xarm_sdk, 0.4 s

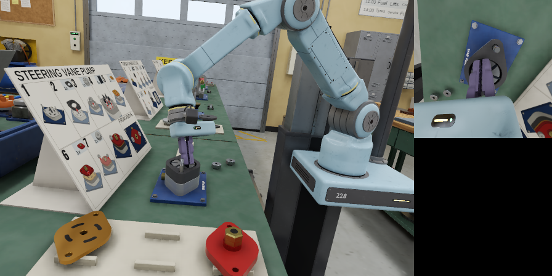R 303 -502 82, 35 20 -91, 49 -87 0, 3. Camera 906 -478 312, -96 3 -28, 0 100 9
arm.set_servo_cartesian([303.4, -501.7, 82.3, -179.9, -24.0, 29.2])
arm.set_gripper_position(35)

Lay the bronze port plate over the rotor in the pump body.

arm.set_servo_cartesian([303.7, -502.1, 80.8, -179.9, -23.5, 29.2])
arm.set_gripper_position(153)
